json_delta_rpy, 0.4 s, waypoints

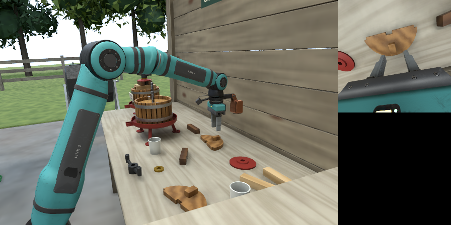R 845 -37 84, 0 0 -100, 47 88 0, 48. Camera 2 -717 457, 61 75 -26, 77 -64 -5

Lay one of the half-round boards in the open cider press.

{"arm": {"position": {"x": -2.9, "y": -5.4, "z": -50.4}, "rotation": {"roll": 0.0, "pitch": 0.1, "yaw": 0.5}}}
